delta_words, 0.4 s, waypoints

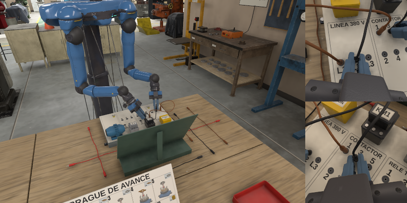R -79 779 1099, 59 77 -24, -37 0 -93, 11. L 10 776 1199, 4 78 -63, -100 0 -6, 11. Base. Camera 846, -1 51 86, 100 2 0

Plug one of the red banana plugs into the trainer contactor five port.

R left 1 up 2 tipaway 0 open 15 L up 2 away 1 open 10 B500500500
